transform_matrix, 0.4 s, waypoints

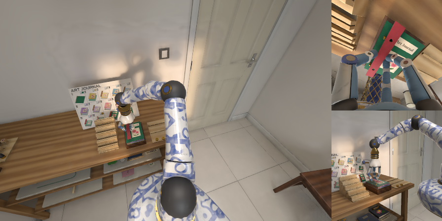R 567 -71 907, 1 1 -100, -39 -92 -2, 13, tips 0 -32 146, 6 2 147, -5 2 147. Base. Camera 3 98 1601, 55 -46 -70, -65 -76 0
matrix: 0.922 -0.386 0.014 0.567 -0.387 -0.922 0.012 -0.071 0.009 -0.016 -1.000 0.907; gripper: 0.013; thumb: 0.000 -0.032 0.146; index: 0.006 0.002 0.147; middle: -0.005 0.002 0.147
base: 0.000 0.000 0.000

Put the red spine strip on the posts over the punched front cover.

matrix: 0.922 -0.386 0.025 0.566 -0.387 -0.922 0.025 -0.058 0.014 -0.033 -0.999 0.900; gripper: 0.011; thumb: 0.000 -0.024 0.144; index: -0.008 -0.004 0.140; middle: 0.008 -0.004 0.139
